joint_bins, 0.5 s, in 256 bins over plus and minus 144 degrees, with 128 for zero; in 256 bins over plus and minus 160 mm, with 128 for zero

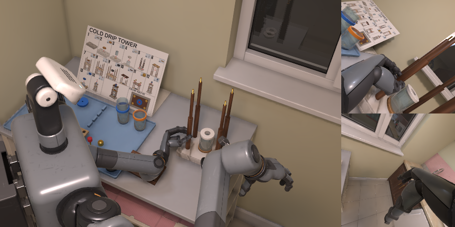R joints 79 94 -65 133 75 -69 64, 539 -226 1279, 0 0 -100, 100 0 0, 96, tips 17 -13 122, 29 106 123, 6 107 125, -18 107 121. L joints 1 13 -21 74 84 54 26, 589 306 904, 100 -7 4, -7 -100 -5, 13, tips 20 -32 123, 25 -62 125, 6 -61 125, -14 -43 57. Torso joints 809. Base. Camera -14 -780 2315, 30 62 -72, 91 -40 3

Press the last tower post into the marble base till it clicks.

128 129 128 129 128 128 128 255 128 128 128 128 128 128 128 128 128 128 128 128 126 128 129 134 129 127 124 0 128 128 128 128 128 128 128 128 128 128 128 128 128 128 128 128
